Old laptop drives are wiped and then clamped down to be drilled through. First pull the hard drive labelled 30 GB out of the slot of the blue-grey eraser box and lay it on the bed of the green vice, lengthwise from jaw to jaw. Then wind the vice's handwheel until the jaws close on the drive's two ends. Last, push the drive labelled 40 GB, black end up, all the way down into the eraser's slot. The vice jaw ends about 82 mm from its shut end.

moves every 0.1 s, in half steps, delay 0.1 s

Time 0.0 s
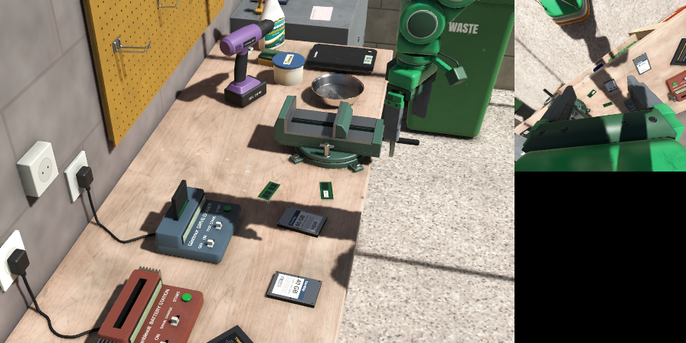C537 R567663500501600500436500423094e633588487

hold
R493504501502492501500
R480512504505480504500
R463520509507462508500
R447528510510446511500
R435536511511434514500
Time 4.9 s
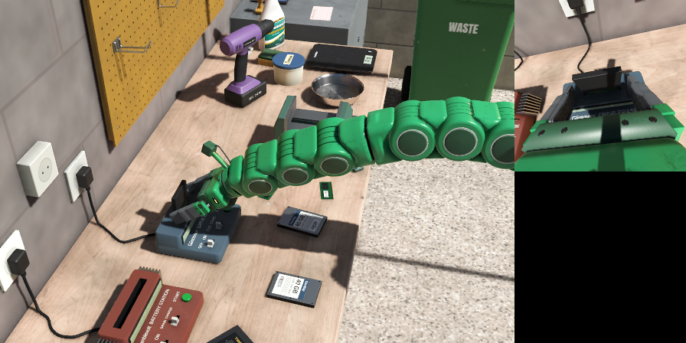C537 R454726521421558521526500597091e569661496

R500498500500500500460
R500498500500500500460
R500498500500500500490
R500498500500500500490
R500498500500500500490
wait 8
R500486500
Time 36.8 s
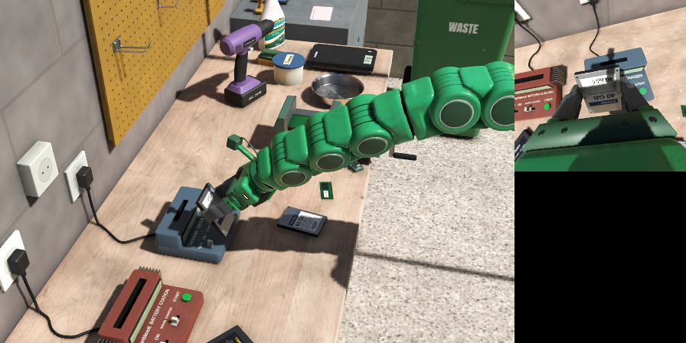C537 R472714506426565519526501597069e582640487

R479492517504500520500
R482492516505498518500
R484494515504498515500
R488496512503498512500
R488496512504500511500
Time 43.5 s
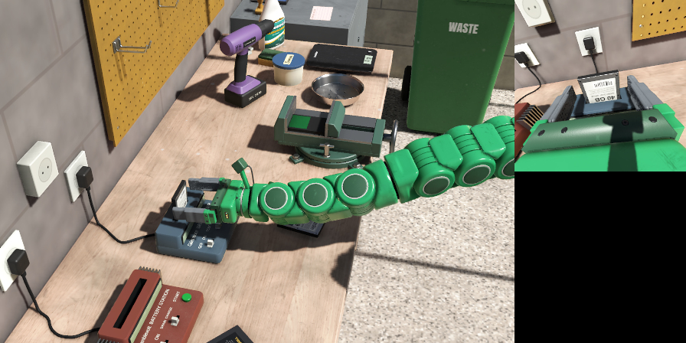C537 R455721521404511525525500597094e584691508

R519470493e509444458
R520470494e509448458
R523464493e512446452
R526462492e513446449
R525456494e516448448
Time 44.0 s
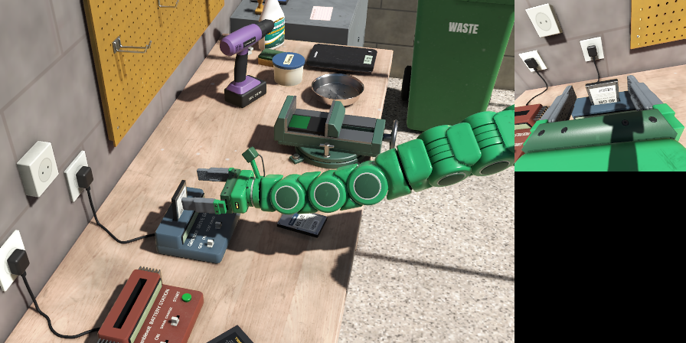C537 R461712519404511524524500597094e587677497

R525460494e514454451
R522462495e513462459
R516476494e508474469
R507488499
hold
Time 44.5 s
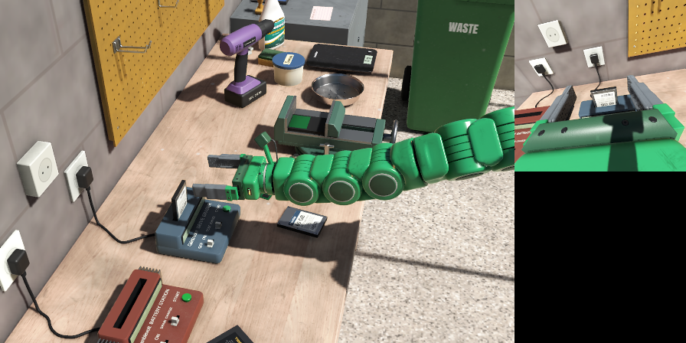C537 R467702518404511524524500597094e591666486

hold
hold
hold
hold
hold
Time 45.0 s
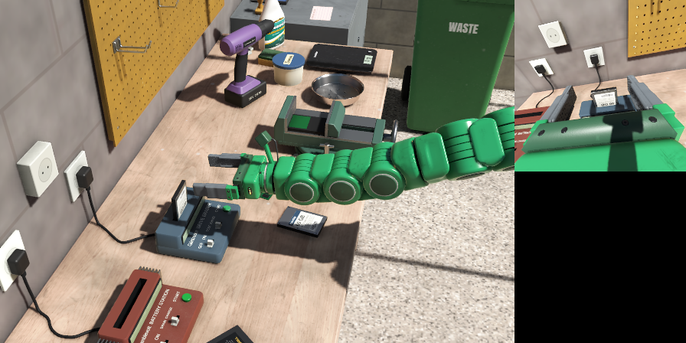C537 R467702518404511525525500597094e591666486

hold
hold
hold
hold
hold
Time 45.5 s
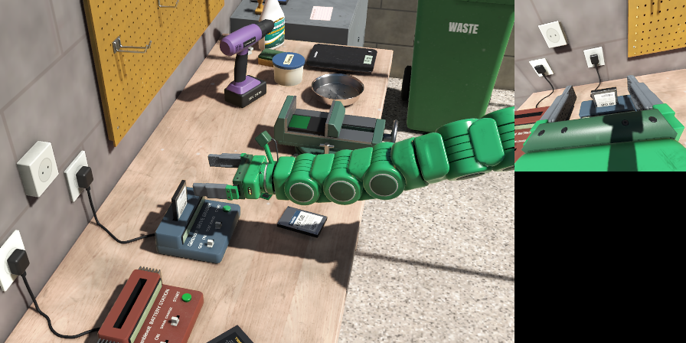C537 R467702518404511525525500597094e591666486

done
